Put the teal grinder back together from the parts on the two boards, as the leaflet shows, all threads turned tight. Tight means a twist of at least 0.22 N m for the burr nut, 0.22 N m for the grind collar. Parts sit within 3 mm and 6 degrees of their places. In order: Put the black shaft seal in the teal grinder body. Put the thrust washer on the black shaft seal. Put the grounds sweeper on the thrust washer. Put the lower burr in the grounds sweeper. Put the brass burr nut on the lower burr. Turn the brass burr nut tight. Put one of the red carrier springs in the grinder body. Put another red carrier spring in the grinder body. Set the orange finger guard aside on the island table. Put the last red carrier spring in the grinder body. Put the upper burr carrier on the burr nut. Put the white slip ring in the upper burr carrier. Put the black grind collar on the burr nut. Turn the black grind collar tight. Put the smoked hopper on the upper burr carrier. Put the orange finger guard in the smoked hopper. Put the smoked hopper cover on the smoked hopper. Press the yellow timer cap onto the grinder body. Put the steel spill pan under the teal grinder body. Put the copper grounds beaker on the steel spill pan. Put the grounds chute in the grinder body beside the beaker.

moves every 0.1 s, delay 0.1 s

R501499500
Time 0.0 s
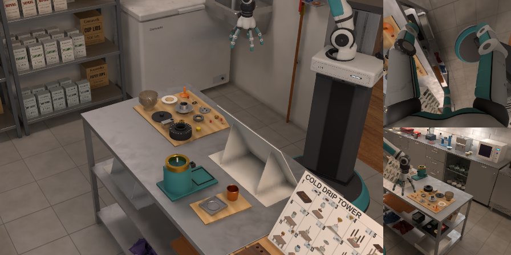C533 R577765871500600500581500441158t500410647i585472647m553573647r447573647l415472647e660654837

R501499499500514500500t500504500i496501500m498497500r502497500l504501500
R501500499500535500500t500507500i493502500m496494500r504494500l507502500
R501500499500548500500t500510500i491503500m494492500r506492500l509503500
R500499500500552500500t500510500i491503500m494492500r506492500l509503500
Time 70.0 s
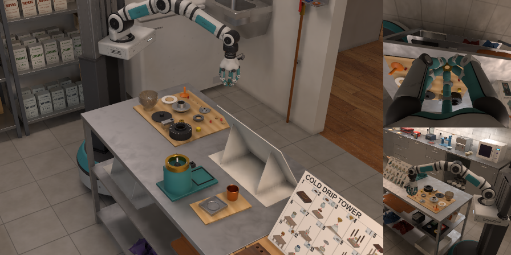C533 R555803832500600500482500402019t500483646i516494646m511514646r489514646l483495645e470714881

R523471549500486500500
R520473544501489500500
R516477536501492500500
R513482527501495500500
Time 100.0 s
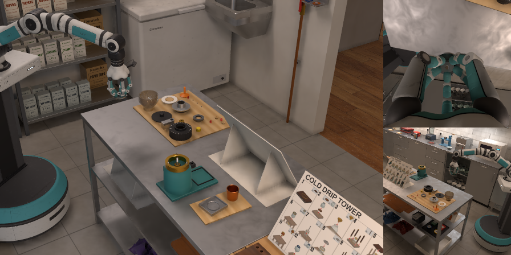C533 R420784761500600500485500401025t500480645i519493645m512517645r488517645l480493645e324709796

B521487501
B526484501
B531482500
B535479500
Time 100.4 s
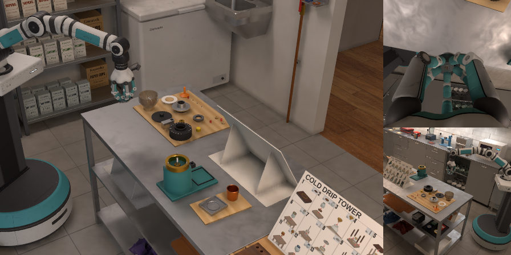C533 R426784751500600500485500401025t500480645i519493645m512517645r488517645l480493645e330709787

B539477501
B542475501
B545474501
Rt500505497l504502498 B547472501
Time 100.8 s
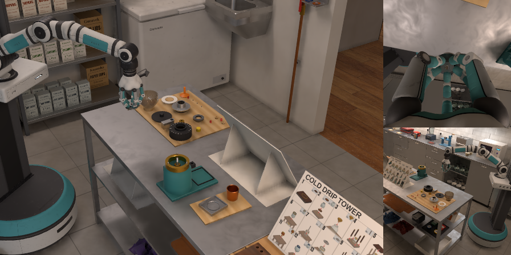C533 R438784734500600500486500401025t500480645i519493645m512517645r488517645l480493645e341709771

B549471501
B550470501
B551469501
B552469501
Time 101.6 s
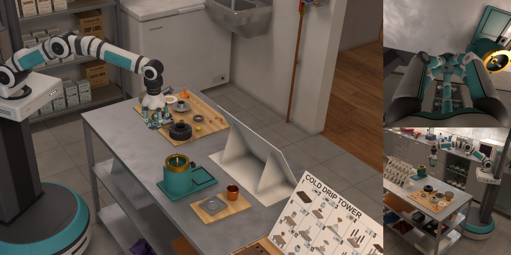C533 R467784693500600500486500401025t500480645i519493645m512517645r487517645l480493645e369709730

B545473501
B542475501
B539477501
B535479501
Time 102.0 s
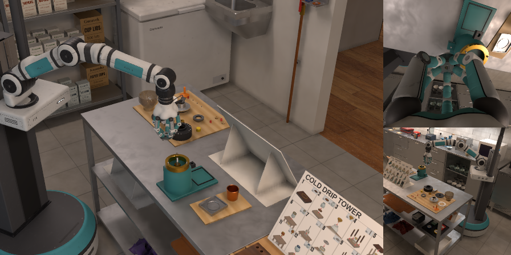C533 R480784674500600500486500401025t500480645i519493645m512517645r487517645l480493645e382709711

B531482501
B526484500
B522487500
B517490500
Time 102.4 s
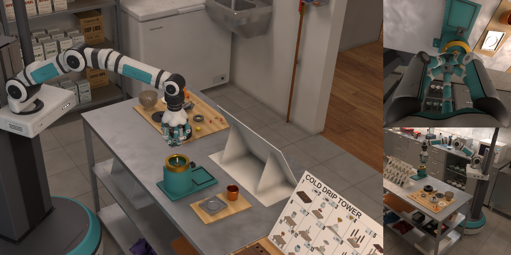C533 R488784662500600500487500401025t500480645i519493645m512517645r487517645l480493645e391708698

B512493500
B506496500
hold
hold
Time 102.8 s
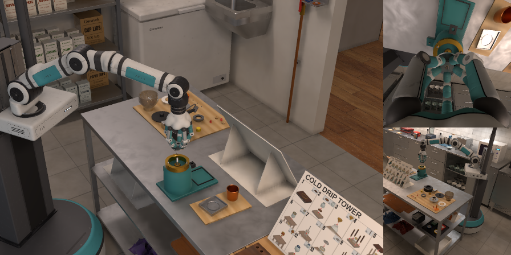C533 R491784658500600500487500401025t500480645i519493645m512517645r487517645l480493645e395708692

hold
hold
hold
hold
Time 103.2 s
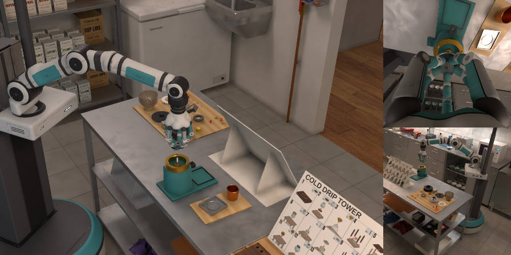C533 R491784658500600500487500401025t500480645i519493645m512517645r487517645l480493645e395709692

hold
R497504498
R497511496
R496519493500501500500
R496523493
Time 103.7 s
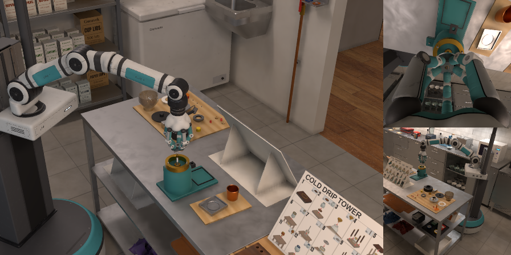C533 R490787658500600500487500401025t500480645i519493645m512517645r487517645l480493645e395709692

R496519495500501500500
R497512498
hold
R499500500
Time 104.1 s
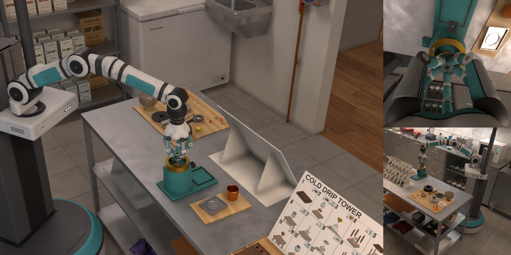C533 R490795656500600500485500401025t500480645i519493645m512517645r487517645l480493645e396711691

hold
hold
R499500500
R500502500
R500503500
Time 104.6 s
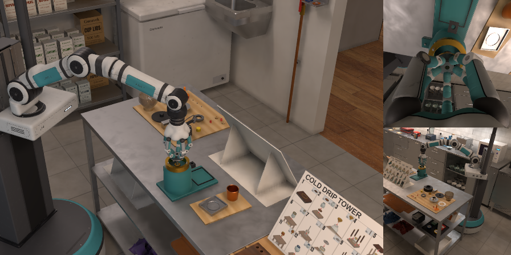C533 R490796656500600500485500401025t500480645i519493645m512517645r487517645l480493645e396711691

R499503499
R498502499
R498502500
hold
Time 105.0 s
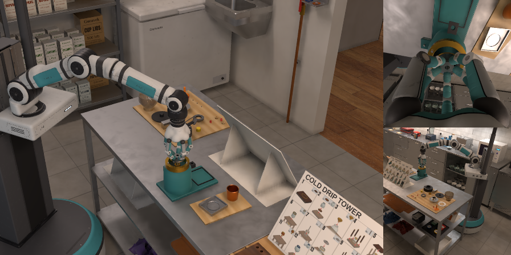C533 R490797656500600500485500401025t500480645i519493645m512517645r487517645l480493645e397712690

hold
hold
R498503499
R498507499
R498509500
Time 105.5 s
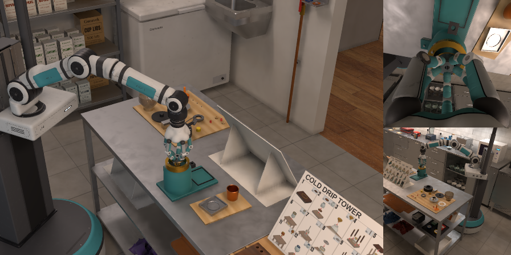C533 R490799656500600500485500401025t500480645i519493645m512517645r487517645l480493645e397712690

R499507500
R499505500
R498504499t500503499i495503498m498495498r503495497l503501499
Rt500501499i498501499m499498499r501498499l501500499
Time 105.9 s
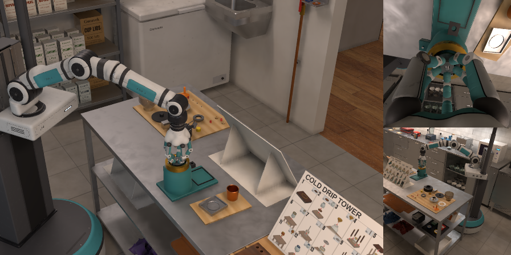C533 R490802656500600500485500401025t500480645i519493645m512517645r487517645l480493645e397714690

Rt500499500i501500500m500501500r500501500l499500500
R499498500r500501500
Rt500499500i501500500m501501500r500501500l499500500
Rr499501500l499500500
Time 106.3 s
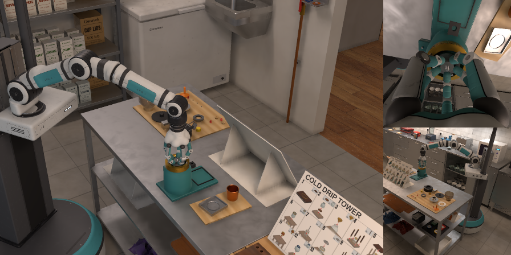C533 R490803656500600500485500401028t500479645i521493645m513518646r487518646l479493645e397714690

hold
Rt500498500i502499500m502502500r499502500l498499500
Rt500497501i503499501m502502501r499502501l497499501
Rt500496501i503499501r499502501
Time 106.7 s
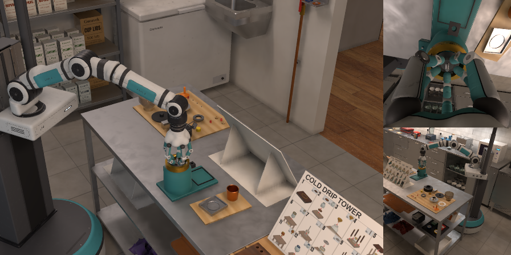C533 R490803656500600500485500401031t500477645i522493645m514519646r486520646l478493645e397714690

Rt500497501
R499498500i502500500m501501500r499501500
R499493500i501500500
R498488499l499500500
R498481499
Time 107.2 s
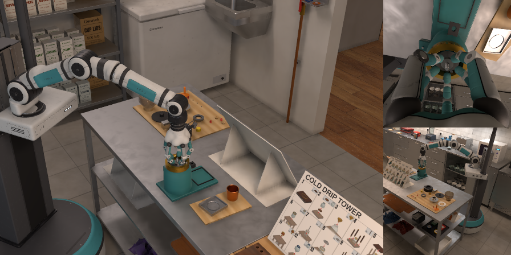C533 R490801656500600500485500401036t500474646i525492646m515521646r485521646l476492646e397713690

R496476496t500497500i503499500m501502500r498502500l497499500
R491476486t500494500i506498500m503505500r496505500l494498500
R484478474t500491500i509497500m505507500r495507500l491497500
R477482461t500490500i511496500m507509500r494509500l490497500
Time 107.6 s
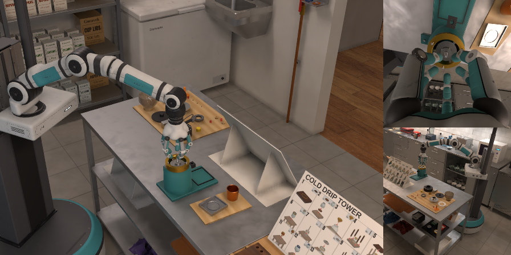C533 R488792652500600500485500401043t500470646i528491646m517524646r482524646l472491646e395710690

R472486451t500489500i511496500m507510500r493509500l489496500
R469490446t500489500i511496500m507510500r493510500l489496500
R469493447t500491500i509497500m505508500r494508500l491497500
R471495451
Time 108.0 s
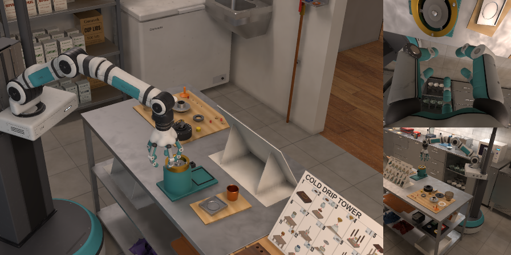C533 R476787630500600500485500401070t500456646i541487646m525535646r475535646l459487646e389707682

R474496457
R479496465
R484496473
R489497482
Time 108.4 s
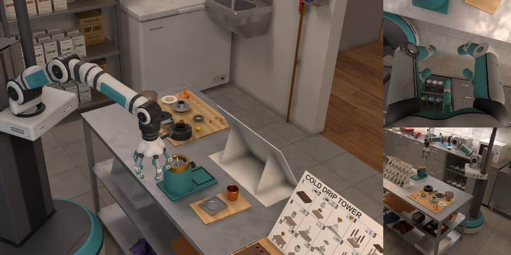C533 R466785613500600501485501401078t500453646i545485646m527538646r472538646l456485646e385708673

R492497489
hold
hold
hold
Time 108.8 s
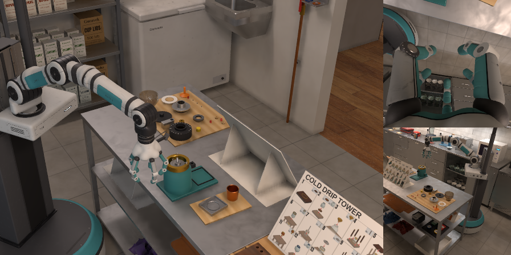C533 R464785609500600500485500401078t500453646i545485646m527538646r472538646l455485646e384709671

R499499500
hold
B496502500
B490506500
B483511500
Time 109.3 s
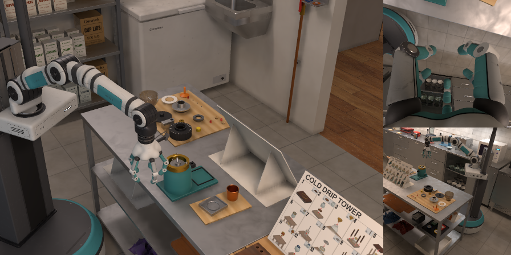C533 R464785609500600500485500401078t500453646i545485646m527538646r472538646l455485646e383709671

B476516500
B469520500
B464523500
B458526500
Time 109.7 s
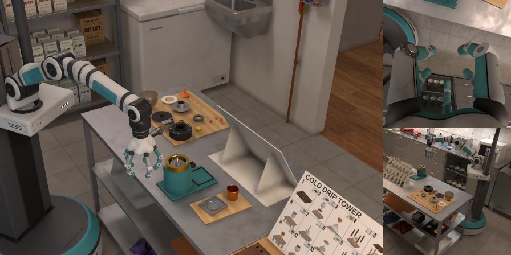C533 R457785619500600500485500401078t500453646i545485646m527538646r472538646l455485646e377709681

B453529500
B449532500
B446535500
B444536500
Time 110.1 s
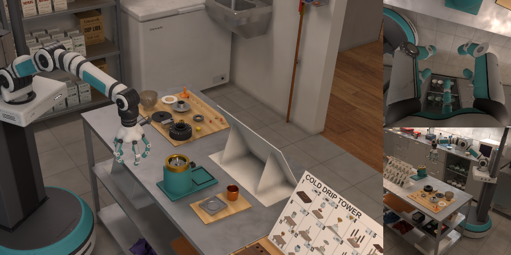C533 R444785639500600500485500401078t500453646i545485646m527538646r472538646l455485646e364709701

B442537500
B441538500
B441538500
B442537500
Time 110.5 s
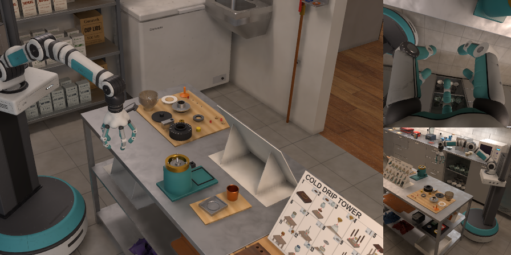C533 R428785664500600500485500401078t500453646i545485646m527538646r472538646l455485646e348709727

B443536500
B446534500
B449532500
B453529500
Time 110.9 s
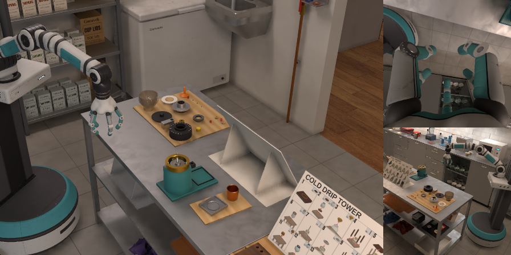C533 R412784689500600500485500401078t500453646i545485646m527538646r472538646l455485646e332709751

B458526500
B464523500
B470520500
B477515500
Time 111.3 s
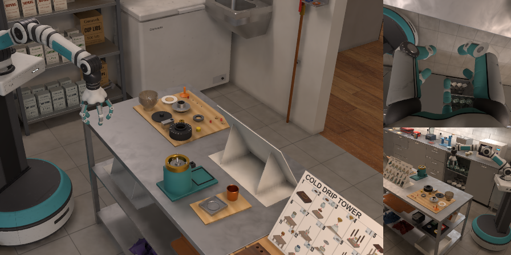C533 R400784708500600500485500401078t500453646i545485646m527538646r472538646l455485646e320710770

B483511500
B490506500
B497503500
B503505500
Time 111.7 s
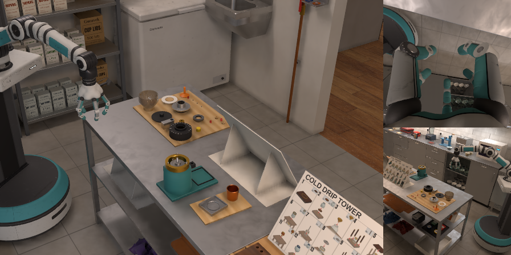C533 R395784716500600500485500401078t500453646i545485646m527538646r472538646l455485646e315710778

B507511500
B511517500
B515524500
B519531500
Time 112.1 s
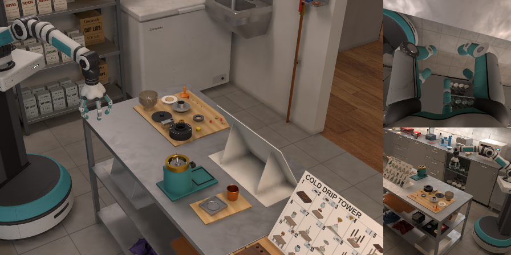C533 R399785718500600500485500401078t500453646i545485646m527538646r472538646l455485646e319710780

B522537500
B525542500
B528546499
B531550499
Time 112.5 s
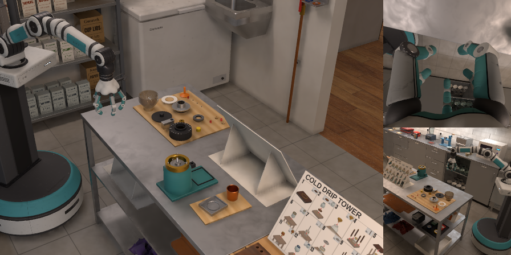C533 R414785728500600500485500401078t500453646i545485646m527538646r472538646l455485646e334710791

B533554500
B535557500
B536559500
B537560500
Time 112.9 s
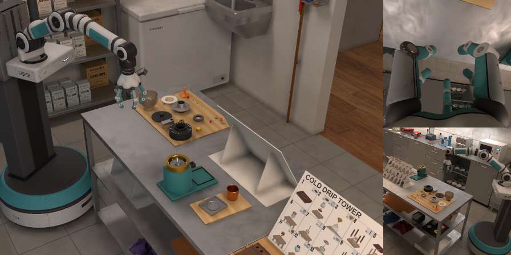C533 R437785743500600500485500401078t500453646i545485646m527538646r472538646l455485646e357710806

B537560499
B537560499
B536559500
B535557500
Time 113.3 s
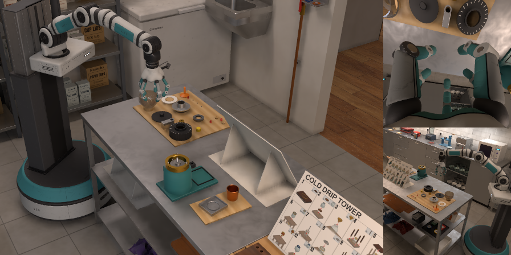C533 R462785760500600500485500401078t500453646i545485646m527538646r472538646l455485646e383709823

B533554499
B531551499
B528547500
B526542500
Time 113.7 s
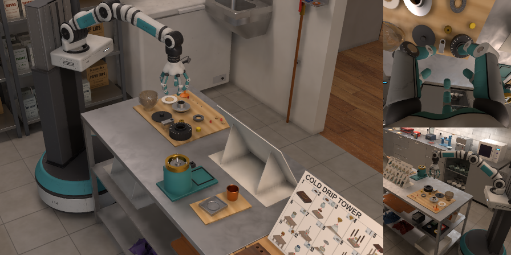C533 R486785776500600500485500401078t500453646i545485646m527538646r472538646l455485646e406709838

B523536500
B519531500
B515525500
B511518500
